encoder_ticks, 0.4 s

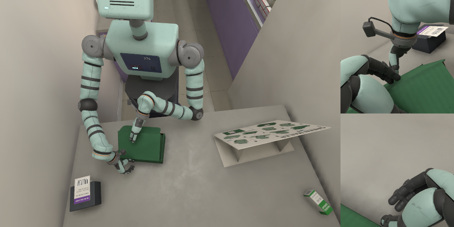R joints 55 20 -37 73 78 -89 79, 550 -5 857, -39 44 -80, 91 7 -41, 16, tips 13 25 104, 17 54 105, 3 54 105. L joints 39 19 -46 130 46 -119 118, 404 -16 950, 13 -41 -90, -99 -7 -11, 65, tips 13 -2 106, 17 -77 106, 4 -83 106. Torso joints 255. Base. Camera 627 245 1713, -42 -10 -90, -15 99 -4
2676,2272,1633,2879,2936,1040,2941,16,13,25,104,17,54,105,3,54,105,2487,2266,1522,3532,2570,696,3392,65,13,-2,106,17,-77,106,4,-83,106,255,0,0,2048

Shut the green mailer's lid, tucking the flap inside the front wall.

2674,2274,1633,2883,2937,1038,2943,17,12,24,105,17,54,105,3,54,105,2489,2339,1381,3541,2286,853,3390,61,13,-5,106,17,-76,106,4,-80,105,255,0,0,2048
